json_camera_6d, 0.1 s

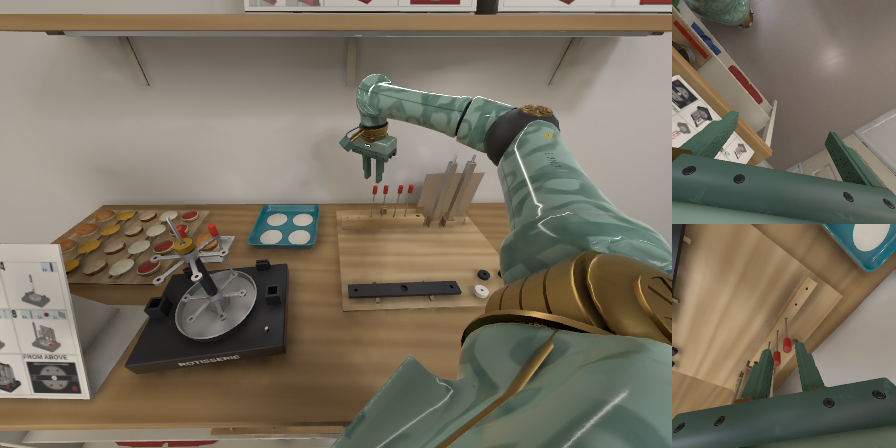R 108 -139 648, 11 68 72, -74 -43 52, 29. L -716 248 -13, 0 77 64, -76 41 -50, 110. Base. Head -40 40. Camera 1428, 0 -77 -64
{"right": {"position": [0.108, -0.139, 0.648], "rotation": [-0.661, 0.596, -0.456, -0.742, -0.427, 0.517], "gripper": 0.029}, "left": {"position": [-0.716, 0.248, -0.013], "rotation": [0.652, 0.484, -0.584, -0.758, 0.413, -0.504], "gripper": 0.110}, "base": [0.000, 0.000, 0.000], "head": [-0.701, 0.693]}

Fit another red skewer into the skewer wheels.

{"right": {"position": [0.117, -0.145, 0.660], "rotation": [-0.667, 0.596, -0.446, -0.736, -0.435, 0.519], "gripper": 0.029}, "left": {"position": [-0.716, 0.249, -0.013], "rotation": [0.652, 0.484, -0.584, -0.758, 0.413, -0.504], "gripper": 0.110}, "base": [0.000, 0.000, 0.000], "head": [-0.702, 0.693]}
